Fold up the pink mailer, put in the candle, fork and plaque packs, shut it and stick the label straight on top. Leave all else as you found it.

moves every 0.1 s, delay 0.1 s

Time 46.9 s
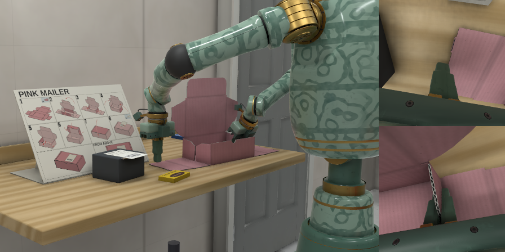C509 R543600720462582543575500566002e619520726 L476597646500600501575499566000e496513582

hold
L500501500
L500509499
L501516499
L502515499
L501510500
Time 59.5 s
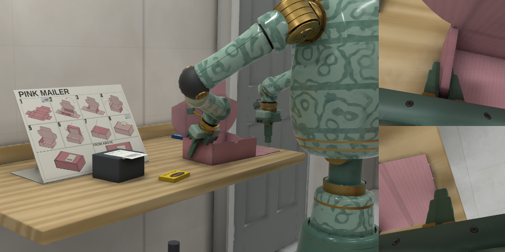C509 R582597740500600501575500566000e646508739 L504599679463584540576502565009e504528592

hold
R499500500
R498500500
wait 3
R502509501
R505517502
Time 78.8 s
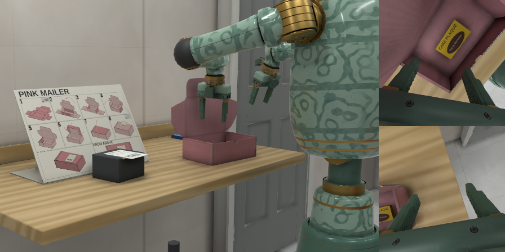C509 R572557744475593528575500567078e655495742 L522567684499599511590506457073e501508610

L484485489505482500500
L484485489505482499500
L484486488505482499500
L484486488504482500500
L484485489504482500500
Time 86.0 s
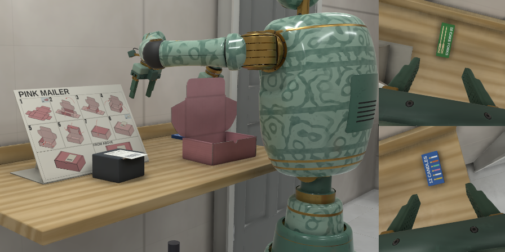C509 R514559780470591530571500570078e602518759 L453552719473593525569500573073e477509634

R474532511 L487545521
R487544505 L492550512501499501500
R496549502 L497553505
R500548500 L500552501
R501541499 L500544499
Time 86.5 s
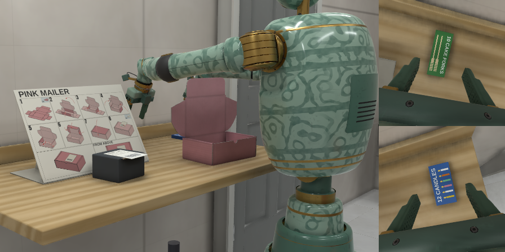C509 R502577785469590532571500571078e589525750 L447576729472593525566500575073e486521647

R501529499 L500532499
R501516499 L501517499
L501506499
hold
hold
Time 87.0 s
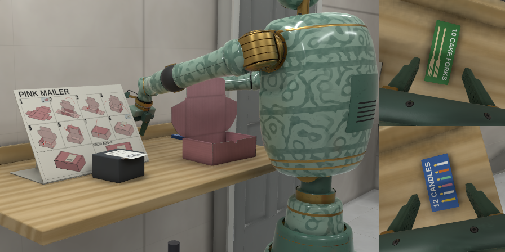C509 R502590785468589532571500571078e588531747 L447591729471592526567500575073e490528649

R499511500500499501500 L499511501
R498521499 L498522502
R499524499 L499527501
R500521499 L499523500
R500512499 L500513500
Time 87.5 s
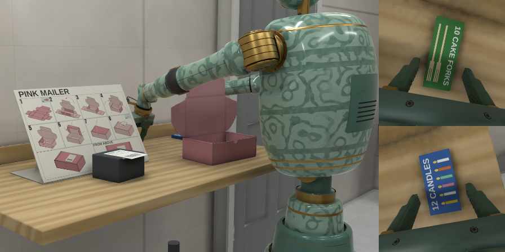C509 R501597785467589532570500571078e586534744 L447599730472592526567500575073e494531653

hold
hold
hold
hold
R501500499500500500472 L500500499500500500471
hold
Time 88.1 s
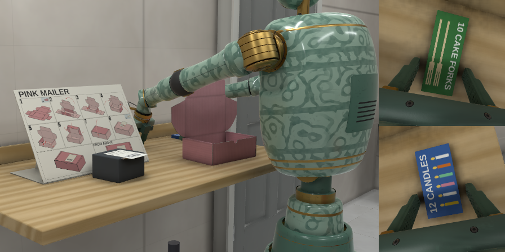C509 R501601785467589532570500571078e585535742 L447602730471592526567500575073e497532655

hold
R500499500
hold
L501499500
R500494500 L501493500
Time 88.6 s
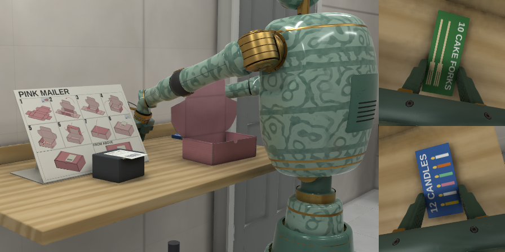C509 R501601785467589532570500571054e585535742 L447603730471592526567500575048e497532655

R500485500e503491506 L500484500
R501479500 L500477499
R501478499 L500476499
R500484499 L501482499
R500492500 L501491500
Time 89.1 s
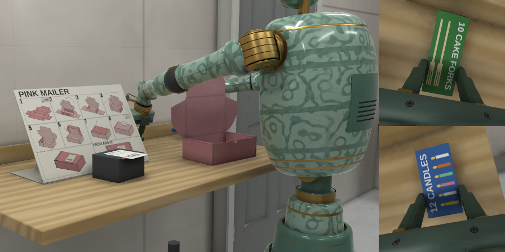C509 R501593785467589532570500571054e587532745 L447593730471592526567500575048e493529651

hold
hold
hold
R500486500
R501472499500499500500
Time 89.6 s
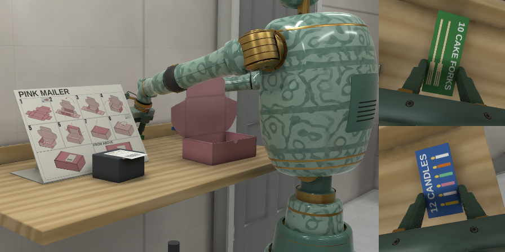C509 R501591785467589532570500571054e587531746 L447592730471592526567500575048e492528650

R508463497500495500500 L500499499
R516463495500490500500
R524474493500486500500
R528488490499483499500
R530496489499482499500
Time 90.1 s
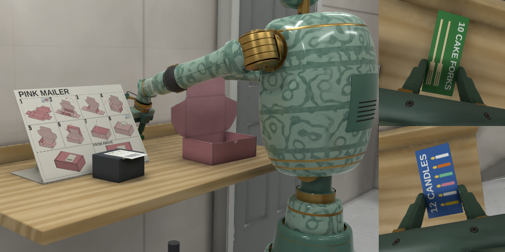C509 R509575782462589527557500582054e599527755 L447592730471592526567500575048e492528650

R530498489499481500500e538500514
R531498489499481500500
R531498489499481500500
R531498489499481500500
R530497489500482500500
